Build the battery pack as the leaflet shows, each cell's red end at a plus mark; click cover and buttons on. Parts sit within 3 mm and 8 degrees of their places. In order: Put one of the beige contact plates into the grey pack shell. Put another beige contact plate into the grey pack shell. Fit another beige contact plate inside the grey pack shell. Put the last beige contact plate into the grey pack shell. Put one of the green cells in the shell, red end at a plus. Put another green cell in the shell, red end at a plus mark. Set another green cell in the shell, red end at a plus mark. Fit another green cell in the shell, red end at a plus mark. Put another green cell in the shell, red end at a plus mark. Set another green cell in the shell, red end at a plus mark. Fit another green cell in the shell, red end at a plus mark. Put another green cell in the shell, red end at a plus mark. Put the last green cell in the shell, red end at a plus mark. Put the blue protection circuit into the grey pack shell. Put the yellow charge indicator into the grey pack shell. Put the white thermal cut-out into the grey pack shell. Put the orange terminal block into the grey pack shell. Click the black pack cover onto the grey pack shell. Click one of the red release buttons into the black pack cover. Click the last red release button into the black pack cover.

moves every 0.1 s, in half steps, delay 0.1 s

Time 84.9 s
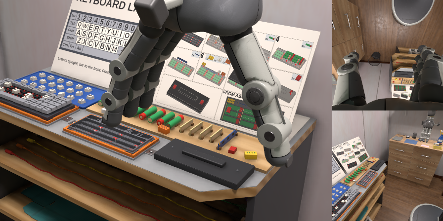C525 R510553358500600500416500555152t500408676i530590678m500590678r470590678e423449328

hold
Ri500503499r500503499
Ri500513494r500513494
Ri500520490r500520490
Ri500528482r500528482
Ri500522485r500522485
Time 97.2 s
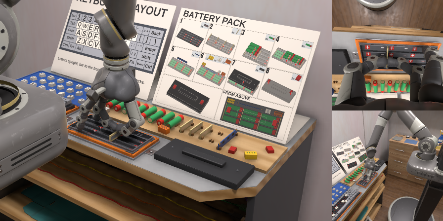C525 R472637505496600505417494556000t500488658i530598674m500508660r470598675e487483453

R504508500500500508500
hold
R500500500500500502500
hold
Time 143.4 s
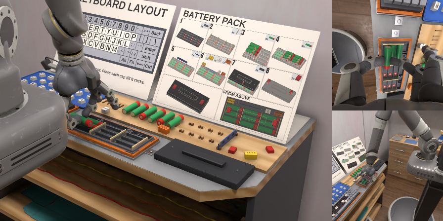C525 R448633515504598520557481580010t500482658i530597675m500515660r470597675e441474466

R498510498
R500508498500502498500
R502504498
R502502498
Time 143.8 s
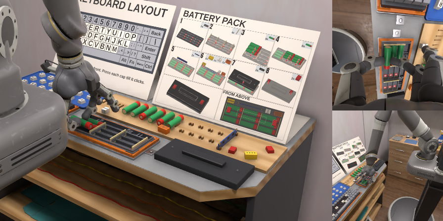C525 R448635515505598519557481580010t500482658i530597675m500515660r470597675e439475468

R504506498498500498500
R502510500498500496500
R498514502496500494500
R496514502494500492500
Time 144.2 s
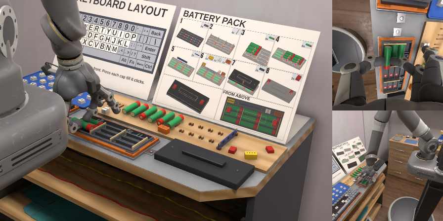C525 R448637515507598518557481580010t500482658i530597675m500515660r470597675e436477469

R498510502496500492500
R498504500498500492500
hold
hold
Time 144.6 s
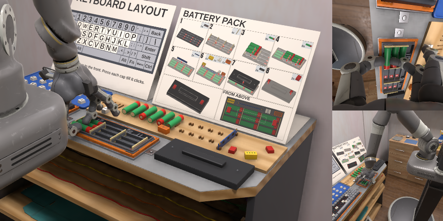C525 R448639515512598515556481581010t500482658i530597675m500515660r470597675e429479471

hold
Rt500502499m500496497
R500500500t500501500m500499500
Rt500499500m500501500
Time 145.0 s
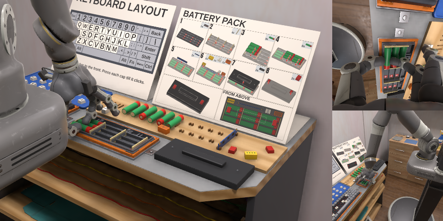C525 R448639515513598515556480581010t500482658i530597675m500515660r470597675e429479471

Rt500497500m500503500
hold
hold
hold
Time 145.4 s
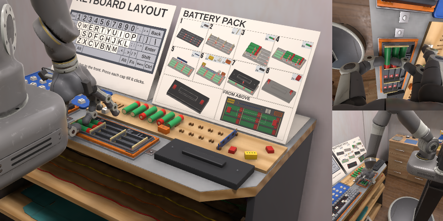C525 R448639515513598515556480581014t500480658i530597675m500517660r470597675e429479471

R500492500
R502484502498502500500
R512474512500516500500t500501500i500511494r500511494
R525472529500538502500i500518489r500517490e508492494
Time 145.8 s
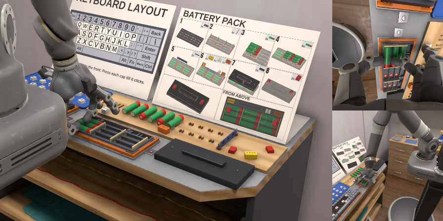C525 R448637515513598514557481580016t500479658i530597675m500518660r470597675e429477469

R545482555500572502500i500519488r500522486e502516514
R566494575500598500500i500515489e489542534
R570498585500608498500i500511492r500511491e483560544
R570498587502610498500i500508494r500506495
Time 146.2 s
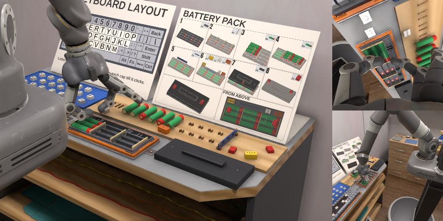C525 R460633528518598505592481533015t500480658i530618662m500518660r470619662e428484475

R570498585502608498500r500504496
R566498579502600498500r500505496
R549500559502576498500i500501499
R531500535502546498500
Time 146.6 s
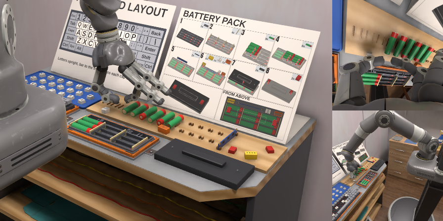C525 R475633545518598491588480457015t500480658i530624657m500518660r470623659e429502485

R514498516502520500500r500501499
hold
hold
R500500498500500498500
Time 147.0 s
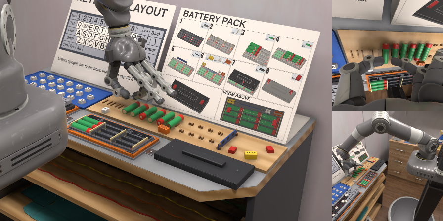C525 R478633548516598489581480445015t500480658i530624658m500518660r470625657e430505487

hold
hold
R502512500
R500524500
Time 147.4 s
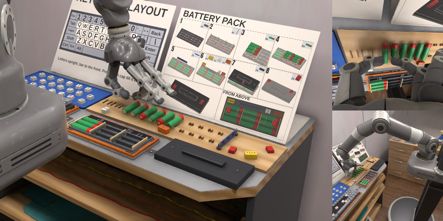C525 R478633548517598489581480445015t500480658i530624658m500518660r470625657e430505487

R500528500
R500524500
R500518500
R500510502
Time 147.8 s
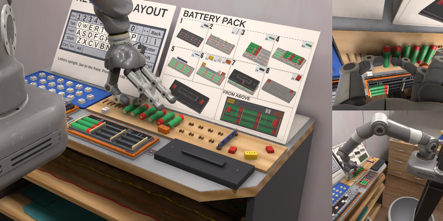C525 R478639548517598488581479445015t500480658i530623658m500518660r470625657e430509488

R500504500
hold
hold
hold
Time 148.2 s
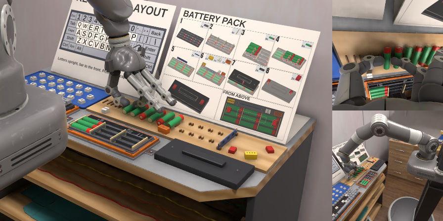C525 R478639548517598488581480445015t500480658i530623658m500518660r470625657e430509488

Rt500505499m500495500
hold
Rt500505500m500495500
Rt500500499m500499500
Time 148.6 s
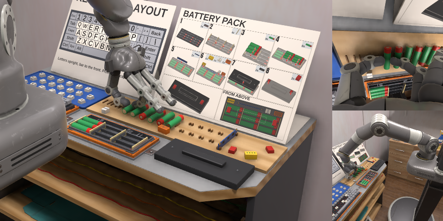C525 R477640548517598488581480445010t500482658i530623658m500515660r470625657e430509488

Rt500502498i500499500m500496498r500497502
Rt500503497i500495504m500494496r500493506
Ri500492506m500495497r500493506
Rt500504498i500493505m500494497r500492506
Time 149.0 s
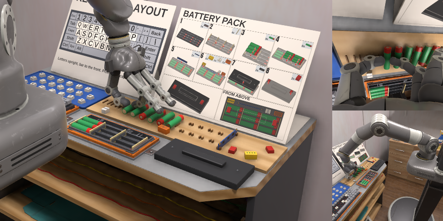C525 R477640548517598488581480445010t500481658i530617663m500515660r470621660e430509488

Ri500496503r500492506
R500498500i500499501r500492506
R500494500r500492505
R500486500r500492505
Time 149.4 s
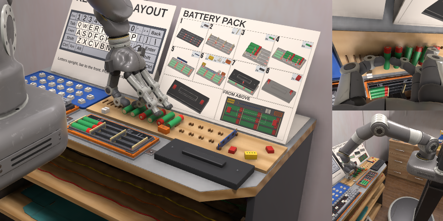C525 R478639548517598488581480445010t500481658i530609670m500515660r470612667e430509488

R498480498500504502500r500492505
R496474486500518502500r500492504
R491474468500538504500
R483484438502570506500
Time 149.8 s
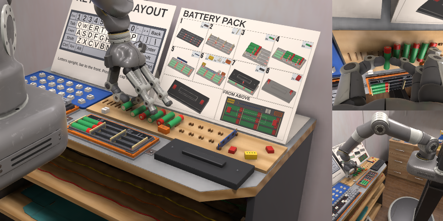C525 R477635546514598487575481437010t500481658i530610669m500515660r470602673e430505487

R478494416502598508500i500499500r500497501
R474498405504610510500
R474498405506612510500
R474498403506612508500i500496503r500499501
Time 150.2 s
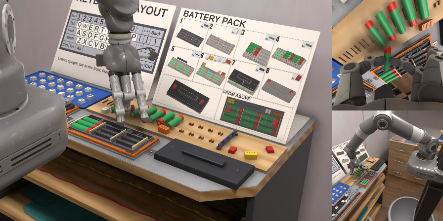C525 R471634528498599487513487402010t500481658i530608670m500515660r470598674e427495482

R474498409506604506500i500493504
R481498432504576502500i500495503
R489498458502546502500i500500499
R496500482500520502500i500499500
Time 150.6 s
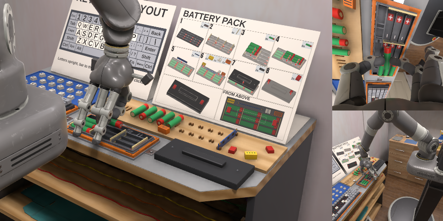C525 R466633511488599497449491415010t500481658i530603673m500515660r470597675e425487476

Ri500497501
Ri500495503
Ri500495502
R498500500
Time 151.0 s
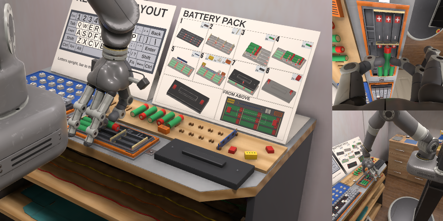C525 R465633510488599498444491417010t500481658i530601674m500515660r470597675e425486476

R496504500
R496510500500498498500
R498510500
R500508500
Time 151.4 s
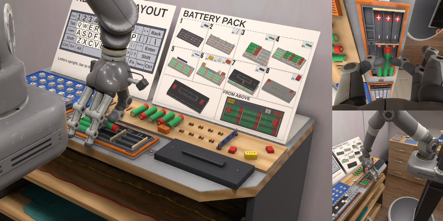C525 R465635510488599497445491417010t500481658i530598675m500515660r470597675e424487477

R502504498
R502502498
R502506498
R500510500498500496500
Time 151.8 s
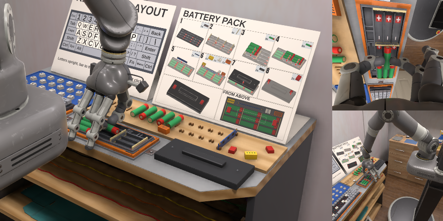C525 R465636510488599497445491417010t500481658i530598675m500515660r470597675e425488478

R500514502496500492500
R498516502494500492500
R498514500496500492500
R498508500496500494500
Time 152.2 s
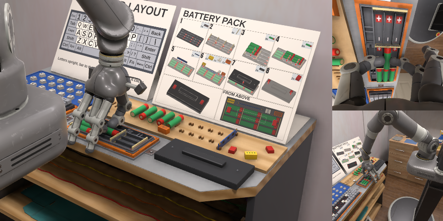C525 R465639510493600494445491417010t500481658i530598675m500515660r470597675e420492479

R498504498498500496500
R500502500
hold
hold
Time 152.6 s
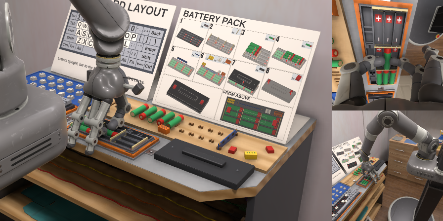C525 R465640510496600493444492417010t500481658i530598675m500515660r470597675e418493480

Rt500503499m500496498
Rt500501500m500499500
Rt500499500m500501500
Rt500497500m500502500
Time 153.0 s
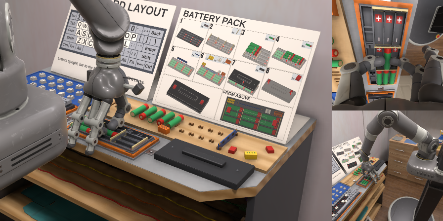C525 R465640510496600493445492417010t500482658i530598675m500515661r470597675e418493480

hold
Rm500502500
R500498500
R500492500
R502484502500496500500t500500501i500506497m500501500r500506497
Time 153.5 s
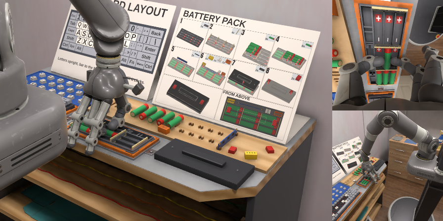C525 R465639510496600493445492417015t500479658i530598675m500517661r470597675e418493479

R508474512498482502500t500501500i500516491r500516491
R515472530496462502500i500520488r500519489
R529480557494430502500i500518488r500517488
R540492577494402502500i500512491r500513490
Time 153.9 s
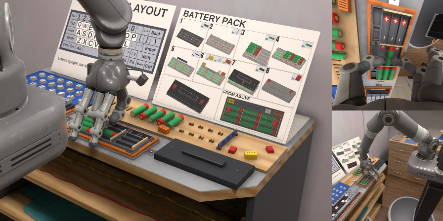C525 R467634514496599490464489407015t500480658i530614665m500518661r470614666e421492480

R546498585492392500500i500507494r500506495
R546496585492390498500i500505496r500509492
R544496585494390496500r500505496
R542496579496396496500r500504496
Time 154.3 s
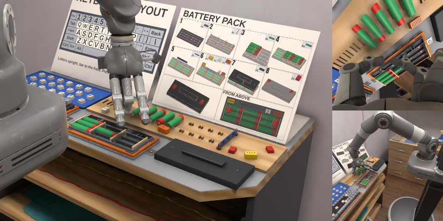C525 R478633533507599485544483412015t500480658i530624657m500518661r470622660e430500485

R531498557498424496500
R517498534500456498500
R504498516502480498500r500501499
hold
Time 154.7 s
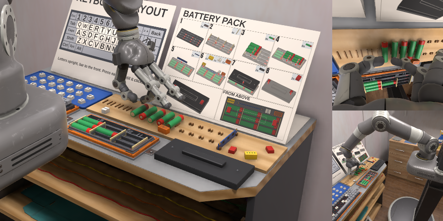C525 R484633544516598488581480445015t500480658i530625657m500518661r470625657e433503486

hold
R500502498
R500512498
R500522498500502500500
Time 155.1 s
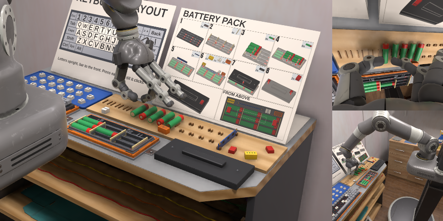C525 R484633544517598489581480445015t500480658i530625657m500518661r470625657e433503486

R500528500
R500526500
R500518500
R500510500
